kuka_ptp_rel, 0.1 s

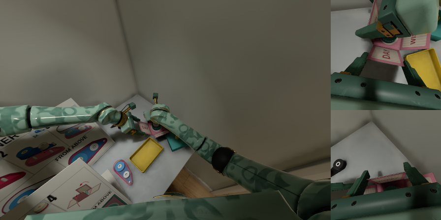R joints 36 0 -49 84 22 -79 -124, 556 38 75, 65 22 -73, 32 -95 1, 84. L joints 83 42 -112 101 -110 35 -19, 467 108 64, 18 -51 -84, -94 -33 0, 83. Torso joints 365. Base. Camera 133 -6 597, 64 -5 -77, -8 -100 0

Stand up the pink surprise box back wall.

R: PTP_REL {A1 -1.28, A2 0.91, A3 -0.37, A4 2.05, A5 -0.72, A6 -0.27, A7 0.57}
R: GRIP(80.3)
L: GRIP(77.6)
